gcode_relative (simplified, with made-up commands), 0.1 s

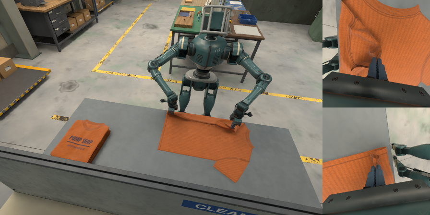R 444 -225 851, -23 1 -97, -97 1 23, 2. L 532 248 890, -1 -1 -100, 100 -2 -1, 3. Base. Camera 1468 -164 1906, -71 -10 -70, -17 98 3

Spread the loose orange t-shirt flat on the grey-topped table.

T1 G91 G1 X2.2 Y0.3 Z-2.0 A0.0 B0.9 C0.0 S0.4
T2 G91 G1 X6.5 Y0.1 Z-6.3 A0.0 B0.0 C0.0 S4.1
